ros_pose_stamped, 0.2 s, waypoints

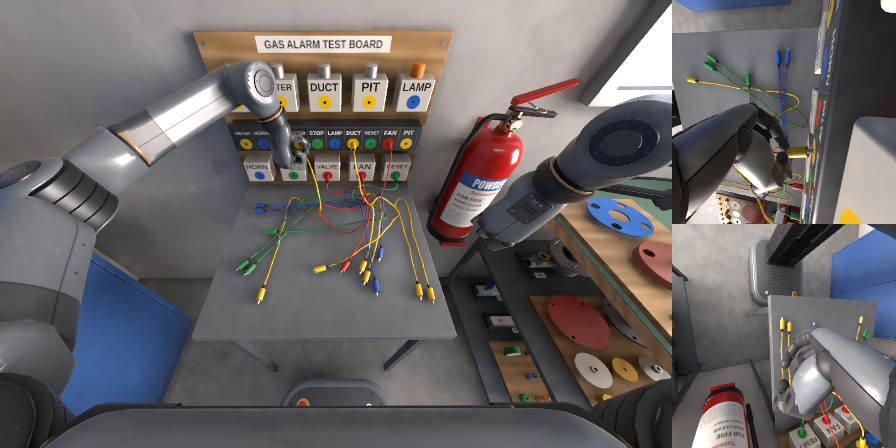R 406 -308 955, 63 -29 -72, -44 63 -64, 7, tips 17 30 107, 25 63 109, 6 44 75, -13 40 67. L 667 80 929, 49 -66 -57, 46 -36 81, 0, tips 16 -36 108, 24 -51 109, 6 -44 68, -13 -42 60. Base. Head 0 50. Camera 127 0 1281, 65 0 -76, 0 -100 0
right_pose: {position: {x: 0.4059, y: -0.3083, z: 0.9547}, orientation: {x: -0.336, y: 0.865, z: -0.269, w: 0.259}}
right_gripper: {position: 0.0070}
right_thumb: {thumb_x: 0.0172, thumb_y: 0.0298, thumb_z: 0.1075}
right_index: {index_x: 0.0254, index_y: 0.0627, index_z: 0.1087}
right_middle: {middle_x: 0.0056, middle_y: 0.0439, middle_z: 0.0750}
right_ring: {ring_x: -0.0131, ring_y: 0.0404, ring_z: 0.0669}
left_pose: {position: {x: 0.6670, y: 0.0804, z: 0.9286}, orientation: {x: 0.818, y: 0.344, z: 0.109, w: 0.448}}
left_gripper: {position: 0.0000}
left_thumb: {thumb_x: 0.0162, thumb_y: -0.0364, thumb_z: 0.1075}
left_index: {index_x: 0.0243, index_y: -0.0510, index_z: 0.1093}
left_middle: {middle_x: 0.0056, middle_y: -0.0440, middle_z: 0.0678}
left_ring: {ring_x: -0.0134, ring_y: -0.0416, ring_z: 0.0604}
base: {forward: 0.0000, left: 0.0000, turn_left: 0.000}
head: {pan: -0.001, tilt: 0.869}

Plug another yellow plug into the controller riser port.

right_pose: {position: {x: 0.4059, y: -0.3082, z: 0.9548}, orientation: {x: -0.336, y: 0.865, z: -0.269, w: 0.259}}
right_gripper: {position: 0.0071}
right_thumb: {thumb_x: 0.0173, thumb_y: 0.0292, thumb_z: 0.1077}
right_index: {index_x: 0.0255, index_y: 0.0626, index_z: 0.1087}
right_middle: {middle_x: 0.0056, middle_y: 0.0442, middle_z: 0.0743}
right_ring: {ring_x: -0.0131, ring_y: 0.0404, ring_z: 0.0671}
left_pose: {position: {x: 0.6678, y: 0.0851, z: 0.9308}, orientation: {x: 0.815, y: 0.346, z: 0.118, w: 0.449}}
left_gripper: {position: 0.0003}
left_thumb: {thumb_x: 0.0183, thumb_y: -0.0403, thumb_z: 0.1059}
left_index: {index_x: 0.0242, index_y: -0.0464, index_z: 0.1060}
left_middle: {middle_x: 0.0056, middle_y: -0.0440, middle_z: 0.0683}
left_ring: {ring_x: -0.0135, ring_y: -0.0414, ring_z: 0.0598}
base: {forward: -0.0001, left: 0.0000, turn_left: 0.000}
